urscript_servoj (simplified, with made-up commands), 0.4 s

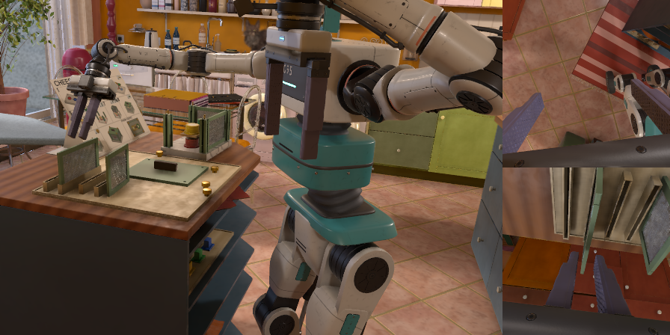R joints 81 55 -73 70 -75 70 138, 624 -308 1014, 34 46 -82, -81 59 0, 23. L joints 151 76 -115 115 -61 115 -137, 310 370 1170, 0 0 -100, 0 -100 0, 128. Torso joints 392. Base. Camera 618 1008 1356, -34 -88 -32, -94 34 5
right: servoj([1.4156, 0.9541, -1.2783, 1.2270, -1.3126, 1.2285, 2.4060])
right: rq_move(208)
left: servoj([2.6359, 1.3302, -1.9989, 2.0147, -1.0709, 2.0113, -2.3958])
left: rq_move(0)
set_torso([0.392])
set_base([0.000, 0.000, 0.0000])

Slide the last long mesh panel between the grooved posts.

right: servoj([1.3540, 0.9612, -1.2842, 1.2348, -1.3157, 1.1625, 2.3823])
set_base([0.000, 0.000, -0.0003])
